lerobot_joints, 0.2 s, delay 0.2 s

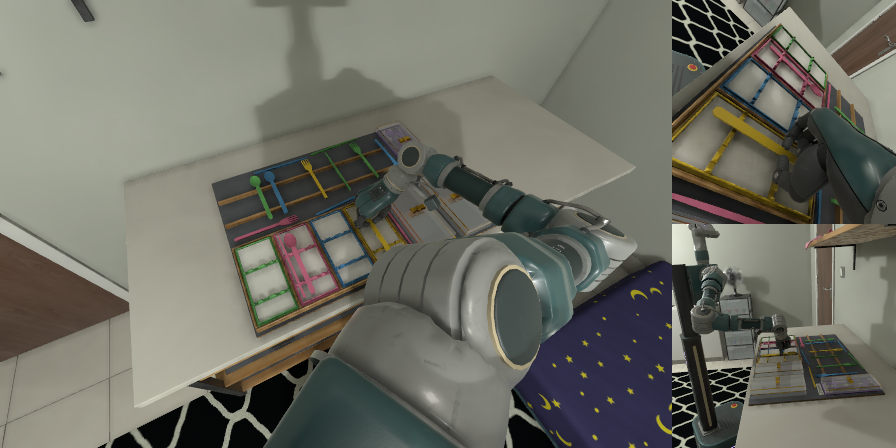R joints -50 49 43 100 97 -71 -85, 256 -470 42, 5 -7 -100, 55 84 -3, 1, tips 17 34 106, 19 57 108, 6 45 65, -10 42 58, -22 41 52. Torso joints 741. Base. Head -56 55. Camera 90 -66 657, 32 -47 -82, -83 -56 0
{"j1.pos": -49.6, "j2.pos": 49.3, "j3.pos": 43.0, "j4.pos": 99.7, "j5.pos": 97.5, "j6.pos": -70.9, "j7.pos": -85.4, "grip.pos": 1, "thumb_x.pos": 17.4, "thumb_y.pos": 34.3, "thumb_z.pos": 106.1, "index_x.pos": 18.8, "index_y.pos": 56.7, "index_z.pos": 108.1, "middle_x.pos": 6.2, "middle_y.pos": 44.6, "middle_z.pos": 64.6, "ring_x.pos": -10.4, "ring_y.pos": 41.9, "ring_z.pos": 57.6, "little_x.pos": -21.8, "little_y.pos": 41.3, "little_z.pos": 52.2, "t1.pos": 741.1, "forward.pos": 0.0, "left.pos": 0.0, "turn_left.pos": 0.0, "pan.pos": -55.7, "tilt.pos": 55.0}

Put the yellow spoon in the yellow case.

{"j1.pos": -50.1, "j2.pos": 49.3, "j3.pos": 42.3, "j4.pos": 99.8, "j5.pos": 97.7, "j6.pos": -69.3, "j7.pos": -85.8, "grip.pos": 1, "thumb_x.pos": 17.9, "thumb_y.pos": 37.4, "thumb_z.pos": 104.2, "index_x.pos": 18.8, "index_y.pos": 53.2, "index_z.pos": 106.5, "middle_x.pos": 6.2, "middle_y.pos": 44.1, "middle_z.pos": 65.0, "ring_x.pos": -10.6, "ring_y.pos": 42.0, "ring_z.pos": 57.5, "little_x.pos": -21.3, "little_y.pos": 41.0, "little_z.pos": 52.7, "t1.pos": 740.0, "forward.pos": 0.0, "left.pos": 0.0, "turn_left.pos": 0.0, "pan.pos": -55.6, "tilt.pos": 55.0}
